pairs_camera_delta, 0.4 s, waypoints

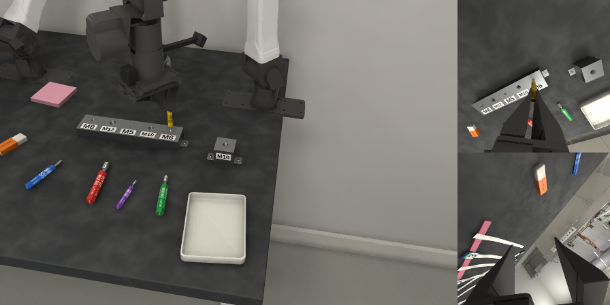R -541 -131 840, -11 98 -13, 68 -2 -73, 75. L -118 -95 853, -5 76 65, 64 52 -56, 8. Camera 585, 4 -75 -66

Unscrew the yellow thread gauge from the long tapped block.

L: position x=-3 y=-1 z=+0 rotation rx=+2.6 ry=-38.0 rz=-33.2 grip=-8
